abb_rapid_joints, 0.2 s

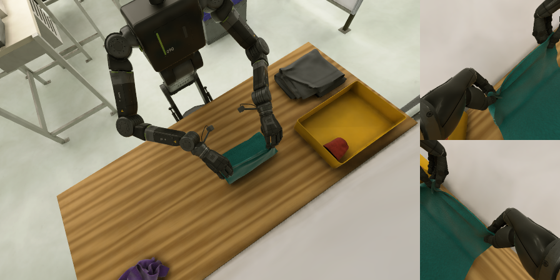R joints 39 30 -52 88 7 -32 43, 614 -102 925, 49 18 -85, 80 30 52, 0, tips 13 37 126, 19 51 126, 5 50 126, -12 47 122, -28 49 109. L joints 34 27 -43 88 12 -32 32, 614 111 926, 50 -19 -85, -80 29 -53, 0, tips 14 -36 125, 21 -51 126, 5 -52 126, -13 -47 122, -28 -49 110. Torso joints 373. Base. Camera 824 -199 1786, -41 11 -91, 52 84 -14
T_ROB_R: MoveAbsJ [38.9,29.9,-52.0,88.0,7.5,-32.4,43.0], vmax, fine, tool0;
T_ROB_R: g_MoveTo 0.0;
T_ROB_R: Set_thumb [13.5,36.7,125.9];
T_ROB_R: Set_index [19.2,51.3,125.7];
T_ROB_R: Set_middle [5.1,50.3,125.8];
T_ROB_R: Set_ring [-12.2,47.4,122.0];
T_ROB_R: Set_little [-28.0,49.2,109.2];
T_ROB_L: MoveAbsJ [33.8,27.3,-43.0,88.3,11.7,-32.3,32.0], vmax, fine, tool0;
T_ROB_L: g_MoveTo 0.5;
T_ROB_L: Set_thumb [13.9,-36.1,125.0];
T_ROB_L: Set_index [21.0,-51.4,125.8];
T_ROB_L: Set_middle [4.7,-51.9,125.8];
T_ROB_L: Set_ring [-12.7,-47.1,121.8];
T_ROB_L: Set_little [-28.1,-49.1,109.5];
Set_torso [372.9];
Set_base [0.0,0.0,0.0];

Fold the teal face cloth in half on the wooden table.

T_ROB_R: MoveAbsJ [35.1,30.9,-49.8,91.7,3.7,-32.3,44.5], vmax, fine, tool0;
T_ROB_R: Set_thumb [18.6,69.1,111.9];
T_ROB_R: Set_index [19.5,34.6,118.3];
T_ROB_R: Set_middle [5.0,43.0,121.9];
T_ROB_R: Set_ring [-12.2,47.9,121.9];
T_ROB_L: MoveAbsJ [30.6,28.8,-42.4,91.9,8.1,-31.8,34.7], vmax, fine, tool0;
T_ROB_L: g_MoveTo 0.0;
T_ROB_L: Set_thumb [17.7,-64.8,112.9];
T_ROB_L: Set_index [19.4,-34.9,118.4];
T_ROB_L: Set_middle [4.2,-43.9,121.1];
T_ROB_L: Set_ring [-12.7,-46.9,121.7];
T_ROB_L: Set_little [-27.6,-49.4,109.5];
Set_base [0.1,-0.2,0.0];
